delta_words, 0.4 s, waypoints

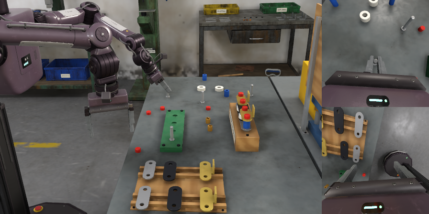R -169 503 953, 0 100 0, -98 0 -21, 110. L 9 641 1617, 56 82 9, 15 0 -99, 11. Base. Camera 684, -2 41 91, 100 4 0

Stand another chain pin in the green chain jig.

R right 0 L right 1 up 37 near 8 tipaway 0 close 11
